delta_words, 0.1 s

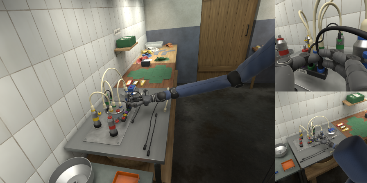R -144 592 953, -99 0 -16, -16 13 98, 2, tips 0 -16 159, 15 3 160, -15 14 160. Base. Camera 701, -5 47 88, 99 12 0

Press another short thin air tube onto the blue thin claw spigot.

R right 2 down 16 away 1 tipaway 0 close 2t500522486i500484489m500482490 B500500500
